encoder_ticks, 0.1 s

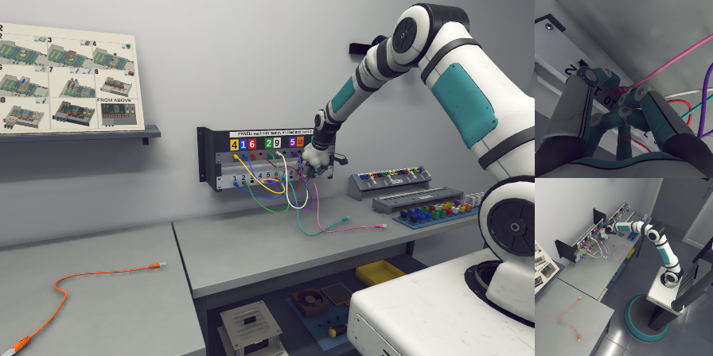R joints 10 39 82 0 29 -92, 795 -128 1027, 49 -9 -86, 14 99 -2, 20, tips 0 -22 143, -14 5 115, 11 12 144, -8 13 143, 20 7 90. Torso joints 703. Base. Camera -78 449 1308, 87 -40 -27, -41 -91 2
2162,2491,2982,2052,2376,997,20,0,-22,143,-14,5,115,11,12,144,-8,13,143,20,7,90,703,0,0,2048

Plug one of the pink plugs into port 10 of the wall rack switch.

2162,2492,2981,2049,2375,1000,14,0,-19,141,-18,6,107,10,14,146,-6,6,143,20,7,93,703,0,0,2048
